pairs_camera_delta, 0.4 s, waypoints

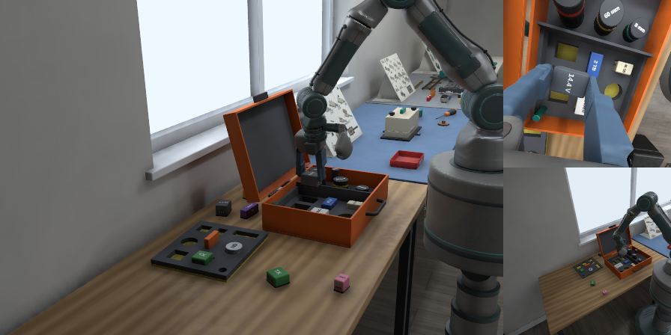R 211 25 1572, 16 85 49, 85 13 -51, 55. Base. Camera 685, -3 -95 -32

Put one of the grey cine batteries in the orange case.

position x=-9 y=+13 z=+56 rotation rx=+0.6 ry=-2.3 rz=-0.4 grip=-9 | base forward=+0 left=+0 turn_left=+0.0
